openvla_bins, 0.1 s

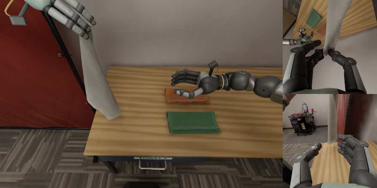R 141 -34 499, -99 7 10, 1 -76 65, 44, tips 0 -32 145, 23 30 147, 0 30 147, -23 30 147. L -171 -202 371, 55 31 78, -62 -47 63, 0, tips 0 3 142, 23 -32 147, 0 -14 148, -23 -23 147. Base. Head 0 49. Camera 1444, 0 -66 -75

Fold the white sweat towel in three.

128 128 128 128 128 128 90 128 128 128 128 128 128 128 128 128 128 128 128 128 128 128 128 128 128 0 128 128 128 128 128 128 128 128 128 128 127 128 128 128 128 128 128
